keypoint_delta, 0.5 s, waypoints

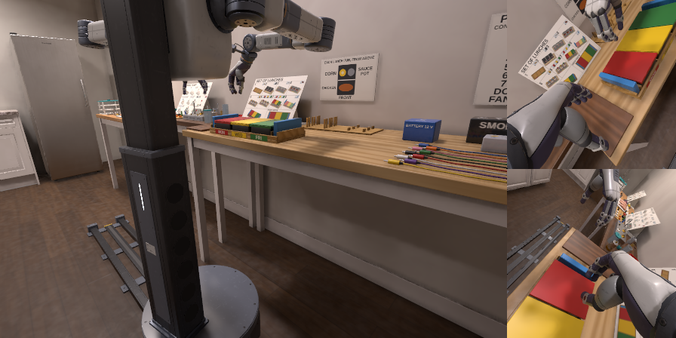R -78 11 1280, -1 100 1, -69 -1 72, 28, tips 15 26 125, 24 69 125, 6 68 125, -10 40 66, -21 39 60. L -303 8 1390, 0 100 0, -97 0 -25, 88, tips 15 5 125, 21 -98 125, 4 -98 125, -12 -99 121, -28 -99 105. Base. Camera 1069, -1 30 95, 100 4 0

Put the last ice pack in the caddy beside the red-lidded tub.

done
